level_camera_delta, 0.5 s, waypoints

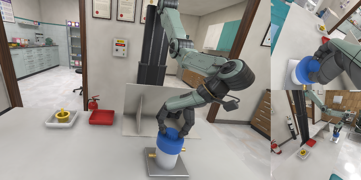R 165 287 377, 0 100 0, -91 0 41, 39, tips 19 26 148, 31 84 150, 8 84 149, -14 48 75. Base. Camera 445, 4 35 93, 99 -10 0

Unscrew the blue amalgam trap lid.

R500499500500463500485t503533490i498481495m500484494r500501494 B500500500
